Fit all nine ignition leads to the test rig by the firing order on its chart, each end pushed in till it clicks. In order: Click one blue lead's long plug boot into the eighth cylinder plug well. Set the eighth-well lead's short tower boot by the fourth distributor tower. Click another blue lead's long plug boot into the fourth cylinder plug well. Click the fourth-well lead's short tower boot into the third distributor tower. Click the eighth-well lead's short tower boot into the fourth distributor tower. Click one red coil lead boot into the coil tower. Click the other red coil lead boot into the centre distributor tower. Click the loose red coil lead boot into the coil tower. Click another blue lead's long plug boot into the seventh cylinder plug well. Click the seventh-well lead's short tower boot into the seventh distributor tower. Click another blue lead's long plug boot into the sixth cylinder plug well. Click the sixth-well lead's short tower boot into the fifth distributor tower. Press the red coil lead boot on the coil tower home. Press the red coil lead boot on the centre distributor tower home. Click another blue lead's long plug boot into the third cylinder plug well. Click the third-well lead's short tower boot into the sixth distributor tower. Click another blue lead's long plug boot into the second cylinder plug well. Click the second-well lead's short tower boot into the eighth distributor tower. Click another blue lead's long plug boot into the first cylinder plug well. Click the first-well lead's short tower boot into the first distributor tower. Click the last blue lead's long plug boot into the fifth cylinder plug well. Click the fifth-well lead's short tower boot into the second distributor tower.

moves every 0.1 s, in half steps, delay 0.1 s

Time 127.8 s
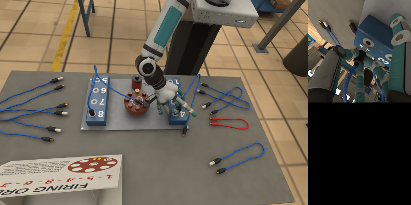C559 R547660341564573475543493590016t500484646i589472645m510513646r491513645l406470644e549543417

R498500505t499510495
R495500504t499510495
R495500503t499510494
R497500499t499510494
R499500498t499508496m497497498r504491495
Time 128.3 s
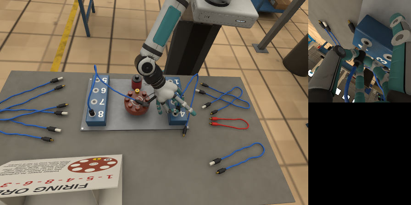C559 R546660342564572475543493590016t500484646i589472645m509513646r491513645l406470644e549544417

R501500497t499507497m498498499r504492496
R503502496t499508496m498497498r504491495
R506502499t499510494m497496497r505491494
R507502501t499510494m497495497
R506502504t499510494r506491494
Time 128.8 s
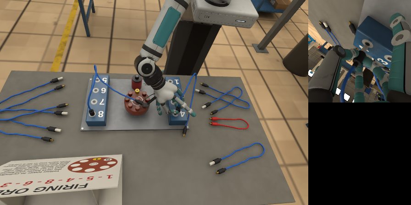C559 R547661341564572475543493590015t500484646i589472645m508513645r490512645l406470644e549544416

R505502506t499510495
R503504505t499510495m498495498
R499506503t499509495
R499506503t499510495r507491495
Rt498510495
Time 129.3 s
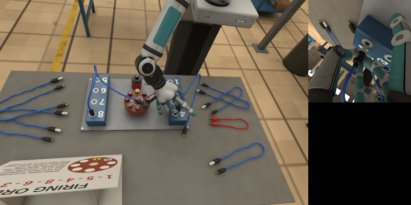C559 R547661341564572474543493590015t500484646i589472645m508513645r490513645l406470644e549544416

Rt498510495
Rt498509495
Rt498509495r507490494
Rt498509495m499495497
Rt498509495
Rt498509495
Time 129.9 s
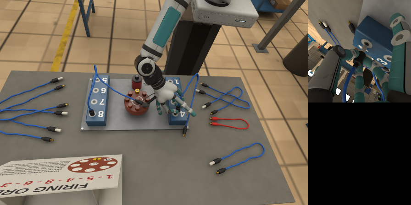C559 R546661341564572474543493590015t500485645i589472645m508513645r490513645l406470644e549544416

R503496501t498509495
R501488502t498509495
R496490502t498509495
R492494502t498509495m497495498
R496498502t498509495
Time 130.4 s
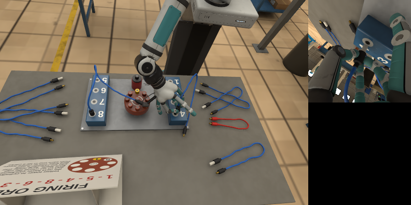C559 R546660341564572475543493590016t500485645i589472645m510513645r492513645l406470644e549544417

R504500503t498509495
R504500505t498509495
R498500505t498509495
R495500504t498509495
R495500503t498509495
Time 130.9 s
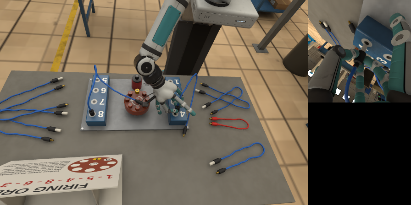C559 R545660342564572475543493590016t500484645i589472645m510513646r492513645l406470644e548544417

R495498498t498509495
R498498496t498509495
R503498496t498509495
R505500497t498509495
R506500499t498509495
